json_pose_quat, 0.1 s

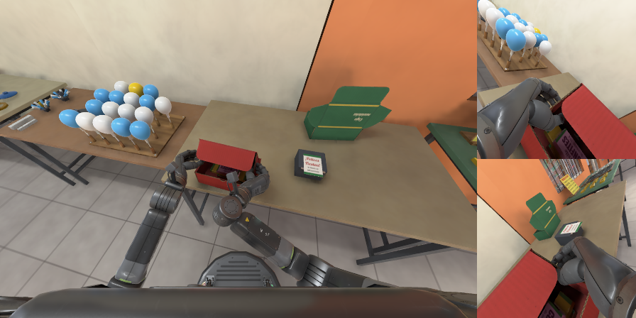R 434 -66 141, 94 3 -33, 3 -100 0, 0, tips 16 39 124, 21 53 125, 4 52 125, -12 56 121, -28 51 109. L 485 153 137, 66 -66 -34, -71 -71 0, 25, tips 15 -28 124, 21 -68 125, 4 -68 125, -12 -67 121, -27 -69 109. Base. Head 0 50. Camera 77 0 632, 63 0 -78, 0 -100 0
{"right": {"position": [0.434, -0.066, 0.141], "rotation": [0.009, -0.816, -0.014, -0.578], "gripper": 0.000, "thumb": [0.016, 0.039, 0.124], "index": [0.021, 0.053, 0.125], "middle": [0.004, 0.052, 0.125], "ring": [-0.012, 0.056, 0.121], "little": [-0.028, 0.051, 0.109]}, "left": {"position": [0.485, 0.153, 0.137], "rotation": [0.220, 0.758, -0.313, 0.529], "gripper": 0.025, "thumb": [0.015, -0.028, 0.124], "index": [0.021, -0.068, 0.125], "middle": [0.004, -0.068, 0.125], "ring": [-0.012, -0.067, 0.121], "little": [-0.027, -0.069, 0.109]}, "base": [0.000, 0.000, 0.000], "head": [-0.001, 0.873]}

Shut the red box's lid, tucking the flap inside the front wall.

{"right": {"position": [0.435, -0.066, 0.138], "rotation": [0.009, -0.818, -0.015, -0.574], "thumb": [0.016, 0.057, 0.117], "index": [0.020, 0.042, 0.120], "middle": [0.005, 0.048, 0.122]}, "left": {"position": [0.457, 0.171, 0.142], "gripper": 0.027, "thumb": [0.016, -0.026, 0.124], "middle": [0.004, -0.067, 0.125], "little": [-0.028, -0.070, 0.109]}, "base": [0.000, 0.000, 0.001], "head": [0.001, 0.870]}
